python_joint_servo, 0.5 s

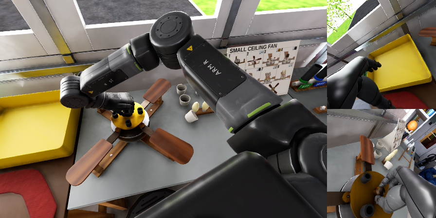R joints 97 2 -116 81 -88 107 -13, 441 -67 163, 0 -9 -100, -1 -100 9, 8, tips 14 31 123, 16 64 125, 7 44 64, -10 41 58, -21 41 52. L joints 117 77 -104 116 77 -69 42, 447 352 324, 0 0 -100, -100 0 0, 96, tips 15 12 123, 21 -106 124, 4 -106 125, -13 -107 122, -28 -104 102. Torso joints 357. Base. Head -28 52. Camera 62 -31 642, 54 -29 -79, -47 -88 1
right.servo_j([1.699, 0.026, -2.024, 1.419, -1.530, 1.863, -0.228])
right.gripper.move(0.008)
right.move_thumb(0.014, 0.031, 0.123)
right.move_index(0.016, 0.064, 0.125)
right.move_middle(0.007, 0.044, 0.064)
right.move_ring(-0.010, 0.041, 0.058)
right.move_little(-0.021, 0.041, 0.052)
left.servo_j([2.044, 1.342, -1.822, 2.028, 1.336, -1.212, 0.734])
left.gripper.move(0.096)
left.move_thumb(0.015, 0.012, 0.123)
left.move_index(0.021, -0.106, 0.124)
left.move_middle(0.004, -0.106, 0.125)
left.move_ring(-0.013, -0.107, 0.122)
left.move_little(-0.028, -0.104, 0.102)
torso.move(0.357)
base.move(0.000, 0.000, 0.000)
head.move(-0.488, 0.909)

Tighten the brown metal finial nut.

right.servo_j([1.655, -0.007, -2.019, 1.137, -1.251, 1.934, 0.056])
right.gripper.move(0.000)
right.move_thumb(0.023, 0.076, 0.096)
right.move_index(0.027, 0.014, 0.090)
right.move_middle(0.007, 0.045, 0.063)
right.move_ring(-0.011, 0.042, 0.057)
left.servo_j([2.047, 1.343, -1.820, 2.031, 1.337, -1.216, 0.735])
head.move(-0.486, 0.907)
